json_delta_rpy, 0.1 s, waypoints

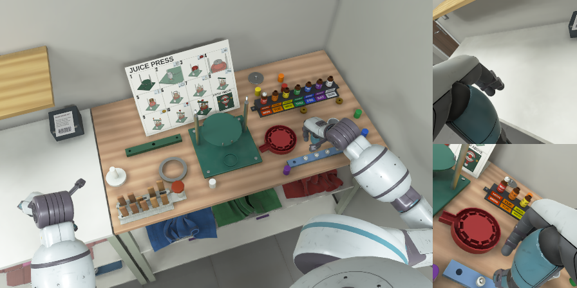R 186 -723 119, 1 -1 -100, 66 -75 1, 13, tips 21 34 153, 23 81 155, 8 54 92. L 808 -33 291, 0 0 -100, -100 0 0, 119, tips 21 14 152, 30 -130 154, 6 -130 154. Base. Camera 157 163 1406, 23 -48 -84, -91 -41 -1

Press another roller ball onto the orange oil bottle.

{"right": {"position": {"x": -3.7, "y": 7.2, "z": -20.0}, "rotation": {"roll": 0.5, "pitch": -0.1, "yaw": -0.5}, "thumb": {"thumb_x": 0.4, "thumb_y": -0.1, "thumb_z": 0.3}, "index": {"index_x": -0.1, "index_y": -0.2, "index_z": 0.2}, "middle": {"middle_x": 0.9, "middle_y": -0.6, "middle_z": -0.4}}, "left": {"position": {"x": 0.3, "y": -0.6, "z": -0.3}, "rotation": {"roll": 0.1, "pitch": 0.0, "yaw": 0.0}, "thumb": {"thumb_x": -0.1, "thumb_y": 0.0, "thumb_z": 0.0}, "index": {"index_x": 0.0, "index_y": 0.1, "index_z": 0.0}, "middle": {"middle_x": 0.0, "middle_y": 0.1, "middle_z": 0.0}}, "base": {"forward": -0.1, "left": 0.8, "turn_left": 0.0}}
